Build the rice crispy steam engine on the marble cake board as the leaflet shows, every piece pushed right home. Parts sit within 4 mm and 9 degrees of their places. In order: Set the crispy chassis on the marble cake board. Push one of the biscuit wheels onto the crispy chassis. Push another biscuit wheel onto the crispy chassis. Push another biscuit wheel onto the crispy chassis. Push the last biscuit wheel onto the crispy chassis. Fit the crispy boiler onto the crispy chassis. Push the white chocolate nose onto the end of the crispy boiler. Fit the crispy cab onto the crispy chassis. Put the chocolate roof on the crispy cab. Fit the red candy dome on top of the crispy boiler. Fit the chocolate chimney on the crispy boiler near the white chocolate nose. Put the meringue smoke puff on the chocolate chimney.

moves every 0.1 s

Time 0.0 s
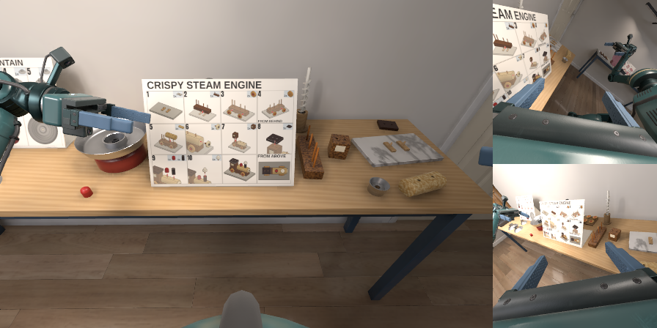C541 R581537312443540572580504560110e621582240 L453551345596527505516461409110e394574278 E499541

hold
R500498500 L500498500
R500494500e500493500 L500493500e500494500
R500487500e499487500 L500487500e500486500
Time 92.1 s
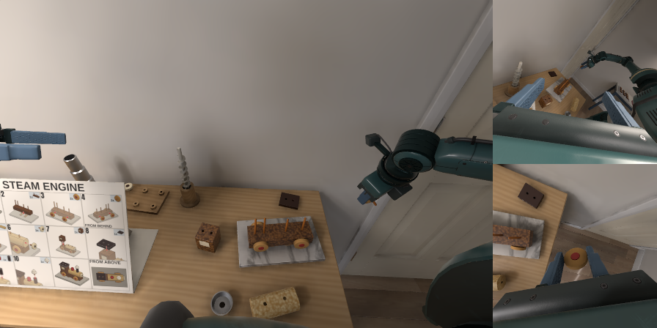C542 R582609349509594533586476544042e628537280 L423551327591527531540461417110e385574246 E483541

hold
hold
R489508506497502501500
R478516512493505502500
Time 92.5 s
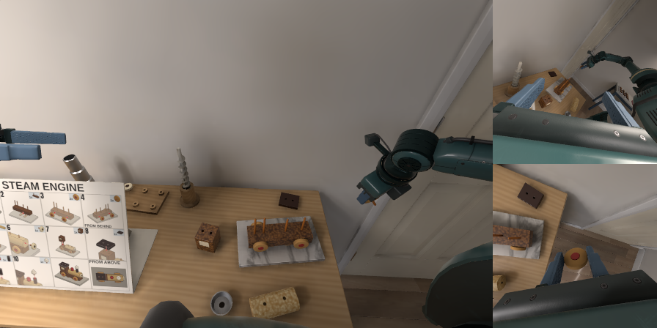C541 R581610350509594532587477544042e628540281 L423551327591527531540461417110e385574247 E483541

R466524518488508503500
R459526521484511503500
R454528522481513503500
R452528522479513503500
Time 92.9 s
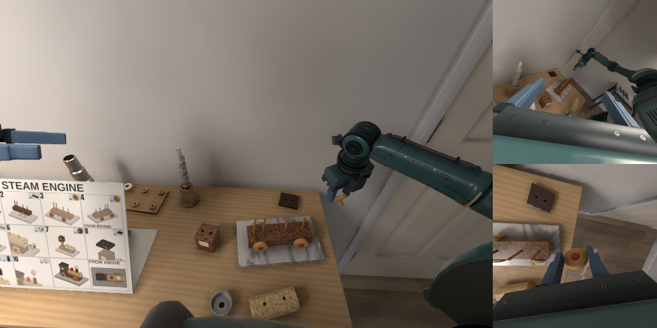C542 R564621358507599509594490534042e610568297 L423551327591527531540461417110e385574246 E483541

R454528521480513502500
R456529518481513501500
R460534512482512500500
R467537505484511499500
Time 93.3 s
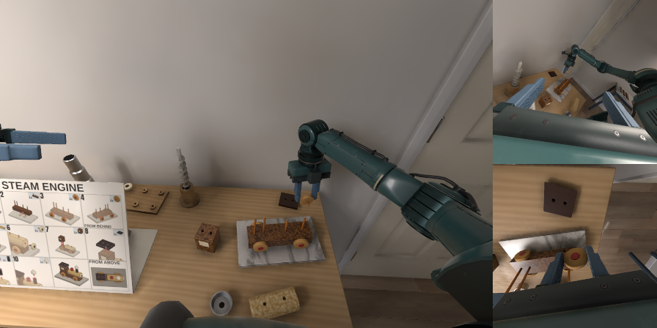C542 R546633366504597478598499517042e582576313 L423551327591527531540461417110e385574246 E483541

R478535499489508499500
R487530495493505499500
R495521495
R499512498500501500500
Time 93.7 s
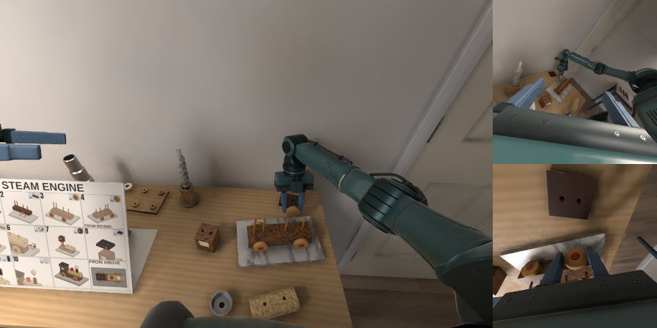C542 R539645365504594466600500509042e567578316 L423551327591527531540461417110e385574246 E483541

R501506499
R501503499
hold
R500501500
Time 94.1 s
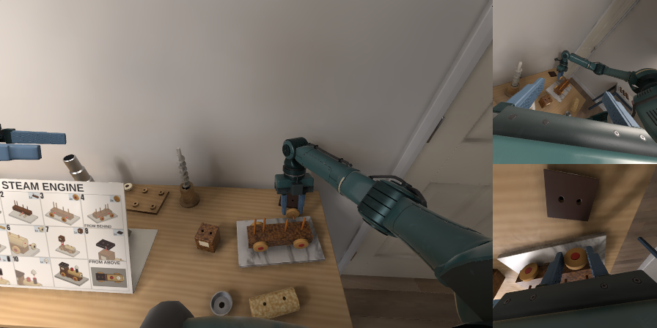C542 R539647365503594466600500509042e567578316 L423551327591527531540461417110e385574246 E483541

hold
hold
hold
R501501500
R501503499499500500500
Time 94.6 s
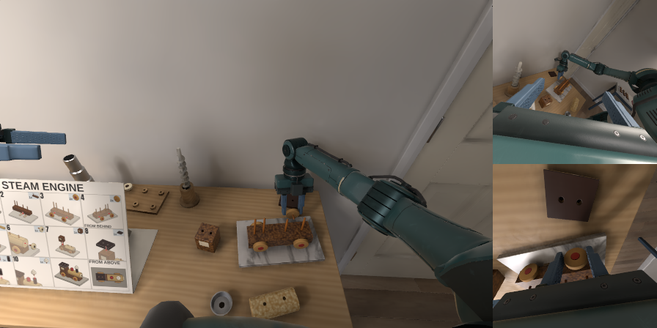C542 R539647365503594466600500509042e567579316 L423551327591527531540461417110e385574246 E483541

R502504498499499500500
R502504497499499500500
R502504496
R501503495
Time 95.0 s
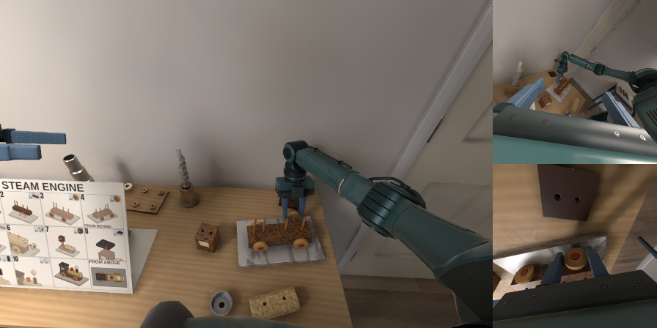C542 R540649363504594465600500510042e567579316 L423551327591527531540461417110e385574246 E483541

R501502495
R501501494
R501500494
R501500494
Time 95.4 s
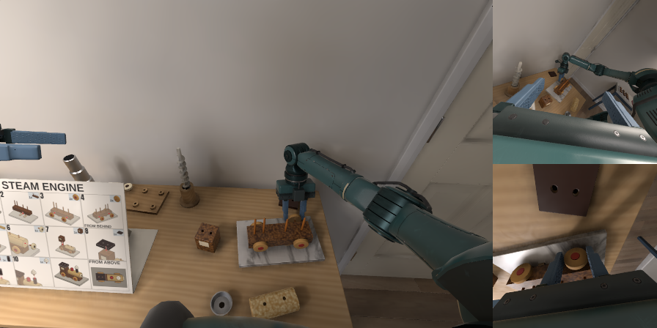C542 R540649361504594465600500510042e570581314 L423551327591527531540461417110e385574246 E483541

R500500494
R500500494
R501500495
R501500495
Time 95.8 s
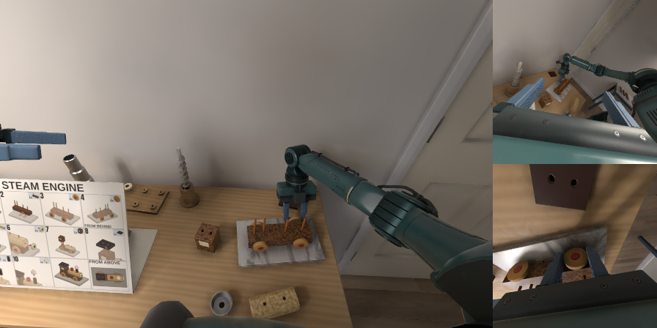C542 R541649358504594465600500510042e572582312 L423551327591527531540461417110e385574246 E483541

R501500494
R500500493
R500500494
R501500494
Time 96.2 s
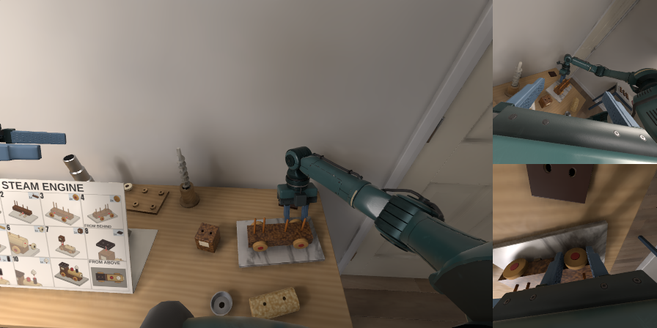C542 R541649356503594465600500510042e575583311 L423551327591527531540461417110e385574246 E483541

R501500494
R500500500
hold
hold
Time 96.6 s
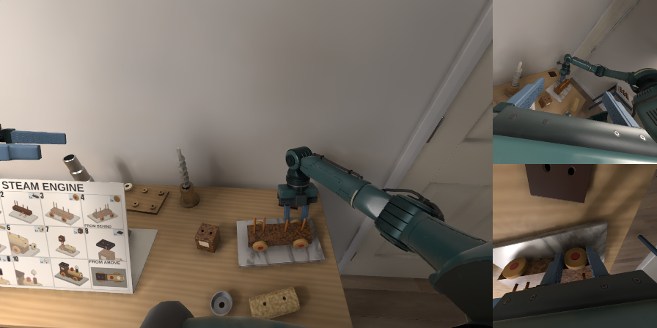C542 R541649356504594465600500510042e575583311 L423551327591527531540461417110e385574246 E483541

hold
hold
hold
R500500500500500500513
hold
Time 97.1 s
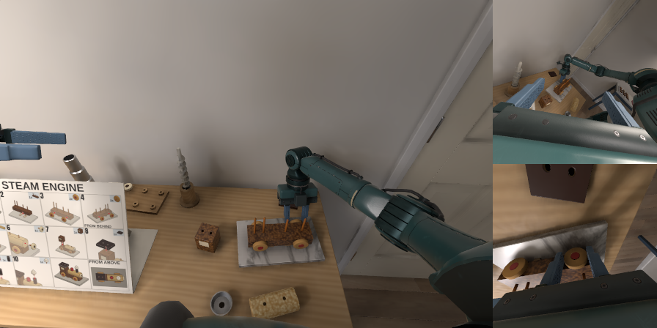C542 R541649356504594465600500510047e575583311 L423551327591527531540461417110e385574246 E483541

hold
hold
R499498500
R499490503
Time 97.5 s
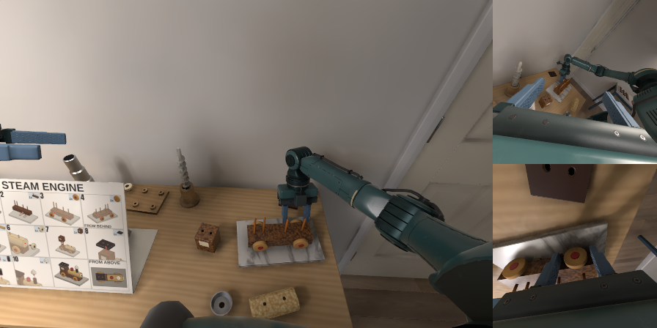C542 R541649356504594465600500510055e575583311 L423551327591527531540461417110e385574246 E483541

R498479507501502500500
R494467511504506501500
R490458513506511502500
R485453510509517504500
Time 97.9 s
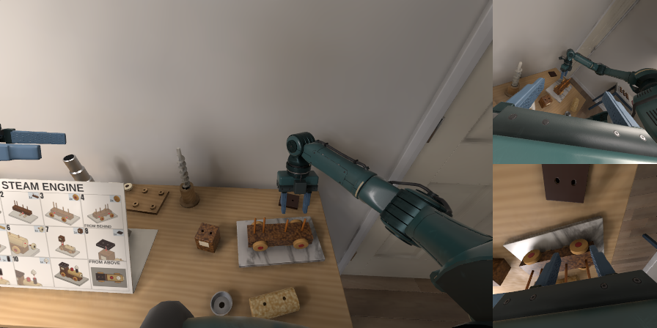C542 R538636360499595470600501501055e578580312 L423551327591527531540461417110e385574246 E483541

R479451504510522506517
R477452493509525507500
R477454482506526507500e523498490
R478462468502525506500e527493490
